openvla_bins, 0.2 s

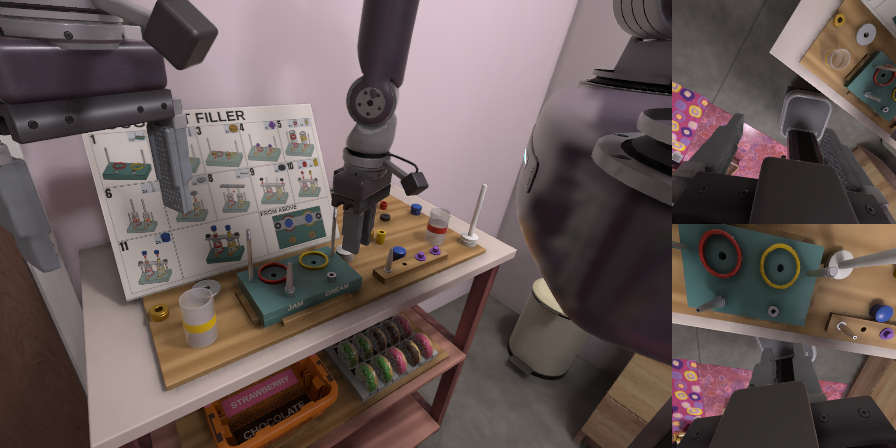R 34 27 569, -7 87 49, 58 -36 73, 24. L -169 -4 267, -7 87 49, 52 -39 76, 94. Base. Camera 438, 7 -87 -49

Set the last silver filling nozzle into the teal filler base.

152 124 156 128 126 128 64 128 128 128 128 128 128 255 128 128 128
